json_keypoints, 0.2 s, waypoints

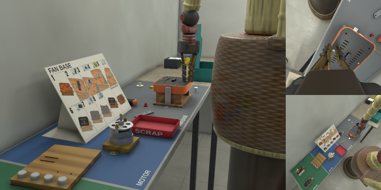R 412 -277 122, -1 0 -100, 74 68 0, 16. Base. Camera -88 995 414, 49 -83 -27, -86 -51 0
{"arm": {"points": [412.7, -277.3, 241.5, 399.0, -289.5, 121.6, 425.3, -265.2, 121.4]}, "base": [0.0, 0.0, 0.000]}

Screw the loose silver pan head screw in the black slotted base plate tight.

{"arm": {"points": [414.1, -277.6, 241.4, 400.3, -289.8, 121.5, 426.6, -265.6, 121.3]}}
